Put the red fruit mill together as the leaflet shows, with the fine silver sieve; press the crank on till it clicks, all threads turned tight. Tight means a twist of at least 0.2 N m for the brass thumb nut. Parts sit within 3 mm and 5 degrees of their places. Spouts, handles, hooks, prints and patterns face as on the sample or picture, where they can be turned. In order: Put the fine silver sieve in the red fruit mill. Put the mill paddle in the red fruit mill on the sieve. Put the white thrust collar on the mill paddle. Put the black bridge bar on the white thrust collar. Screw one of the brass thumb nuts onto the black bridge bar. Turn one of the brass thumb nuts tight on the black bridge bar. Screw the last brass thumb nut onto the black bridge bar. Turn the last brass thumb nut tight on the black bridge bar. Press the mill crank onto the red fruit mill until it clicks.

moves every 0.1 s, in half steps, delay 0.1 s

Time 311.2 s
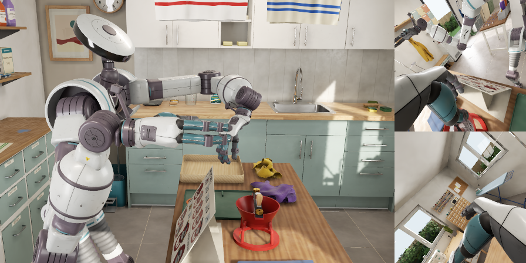C515 R508555471586506551551498414119t521486652i530630654m506630655e401655496 L533621614504600496557501582046t521475654i534409654m509409655e515565742

hold
hold
L502500499
hold
hold
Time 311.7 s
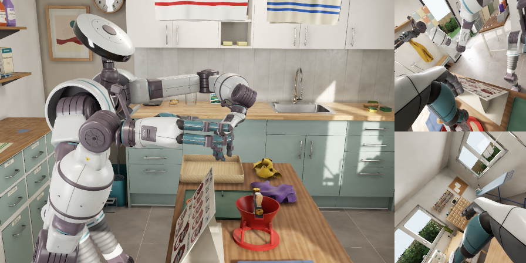C515 R508556471586506551551498414119t521486652i530630654m506630655e401655496 L530620616503600496557501582046t521475654i534409654m509409655e514564745

hold
hold
hold
hold
hold
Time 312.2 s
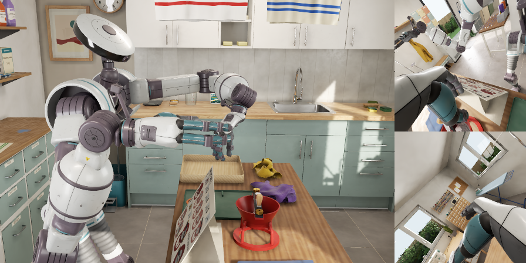C515 R508555471586506551551498414119t521486652i530630654m506630655e401655496 L530620616503600496557501582046t521475654i534409654m509409655e514564745

hold
hold
hold
hold
hold
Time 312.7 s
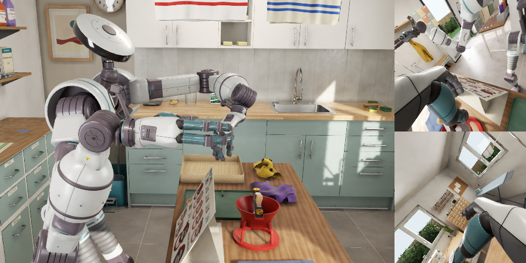C515 R508555471586506551551498414119t521486652i530630654m506630655e401655496 L530620616503600496557501582046t521475654i534409654m509409655e514564744

done
